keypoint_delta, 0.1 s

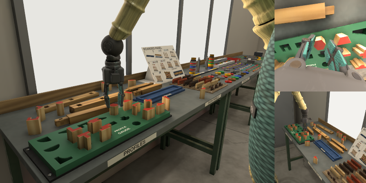R -97 277 753, 0 100 0, 95 0 31, 43. Base. Camera 354, 0 29 96, 100 -1 0

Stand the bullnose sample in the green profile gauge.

R507473525505500496493500503 B500500500
